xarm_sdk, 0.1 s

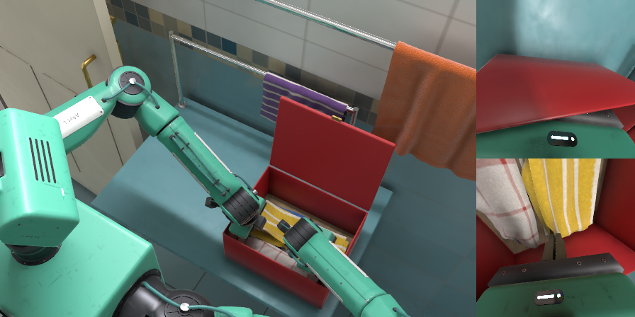R 505 -357 46, 30 -25 -92, 95 2 30, 2. L 499 -140 47, 31 0 -95, 95 3 31, 2. Base. Camera -87 -480 1328, 48 31 -82, 53 -85 -1
right.set_servo_cartesian([505.2, -356.9, 46.1, 161.6, 14.5, 86.7])
right.set_gripper_position(18)
left.set_servo_cartesian([499.0, -139.7, 47.3, 162.2, 0.2, 91.6])
left.set_gripper_position(18)
base.move(0.0, 0.0, 0.0)

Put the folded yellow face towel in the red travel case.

right.set_servo_cartesian([501.8, -357.1, 45.9, 162.4, 14.6, 86.9])
right.set_gripper_position(0)
left.set_servo_cartesian([497.0, -139.7, 47.3, 163.1, 0.5, 92.1])
left.set_gripper_position(0)
